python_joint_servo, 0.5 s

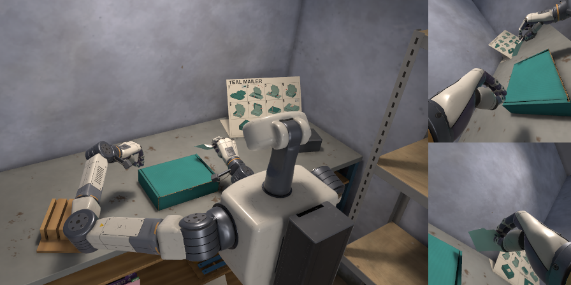R joints 16 27 -33 121 132 54 -120, 605 -184 1019, 88 -17 -45, 46 1 89, 0, tips 16 43 123, 22 57 123, 6 49 124, -10 43 56, -22 41 51. L joints 67 43 -60 79 113 -51 -48, 656 137 999, 17 -39 -91, -38 82 -42, 0, tips 15 -41 124, 24 -50 125, 7 -50 125, -9 -42 60, -21 -40 54. Torso joints 678. Base. Camera -527 625 1923, 69 -49 -54, -53 -84 8
right.servo_j([0.288, 0.476, -0.575, 2.114, 2.309, 0.935, -2.093])
right.gripper.move(0.000)
right.move_thumb(0.016, 0.043, 0.123)
right.move_index(0.022, 0.057, 0.123)
right.move_middle(0.006, 0.049, 0.124)
right.move_ring(-0.010, 0.043, 0.056)
right.move_little(-0.022, 0.041, 0.051)
left.servo_j([1.163, 0.751, -1.044, 1.373, 1.964, -0.898, -0.832])
left.gripper.move(0.000)
left.move_thumb(0.015, -0.041, 0.124)
left.move_index(0.024, -0.050, 0.125)
left.move_middle(0.007, -0.050, 0.125)
left.move_ring(-0.009, -0.042, 0.060)
left.move_little(-0.021, -0.040, 0.054)
torso.move(0.678)
base.move(0.000, 0.000, 0.000)

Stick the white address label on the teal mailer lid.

right.servo_j([0.484, 0.274, -0.798, 1.993, 2.454, 1.018, -2.368])
right.move_thumb(0.014, 0.064, 0.114)
right.move_index(0.021, 0.046, 0.119)
right.move_middle(0.005, 0.039, 0.118)
right.move_little(-0.021, 0.041, 0.051)
left.servo_j([1.216, 0.566, -1.183, 1.330, 1.701, -0.676, -0.530])
left.move_thumb(0.015, -0.045, 0.123)
left.move_index(0.023, -0.048, 0.124)
left.move_middle(0.007, -0.048, 0.124)
left.move_ring(-0.010, -0.041, 0.060)
left.move_little(-0.020, -0.039, 0.055)
